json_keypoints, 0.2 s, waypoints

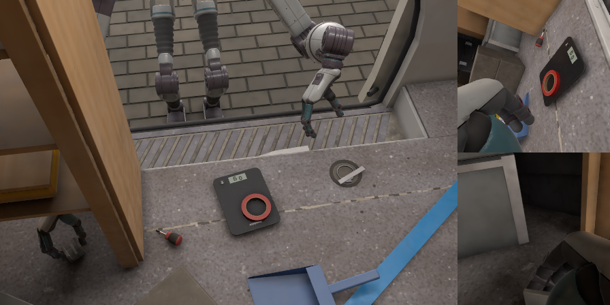R 935 -428 624, 53 32 -78, 52 -86 1, 47, tips 21 22 153, 30 89 154, 6 90 154. L 683 397 781, 50 28 -82, -50 87 0, 109, tips 21 7 153, 30 -123 155, 6 -123 154. Camera 1550 -24 1965, -55 7 -83, 13 99 0
{"right": {"points": [870.8, -465.8, 717.9, 917.4, -399.3, 623.5, 952.2, -456.6, 624.1], "thumb": [21.5, 22.2, 153.1], "index": [30.2, 89.3, 154.4], "middle": [5.9, 90.1, 154.3]}, "left": {"points": [623.3, 362.8, 879.2, 650.8, 452.8, 780.7, 715.4, 341.2, 781.1], "thumb": [21.0, 6.5, 153.1], "index": [29.6, -122.6, 154.7], "middle": [5.7, -122.9, 154.5]}}

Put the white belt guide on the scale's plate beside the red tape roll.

{"right": {"points": [863.5, -466.2, 730.9, 913.9, -405.9, 636.6, 941.2, -450.8, 637.0], "thumb": [22.5, 36.4, 151.1], "index": [30.0, 79.1, 152.6], "middle": [6.0, 84.7, 153.2]}, "left": {"points": [623.3, 362.9, 879.2, 650.7, 452.9, 780.7, 715.4, 341.2, 781.1], "thumb": [21.1, 6.6, 153.1], "index": [29.6, -122.5, 154.7], "middle": [5.8, -123.5, 154.3]}}
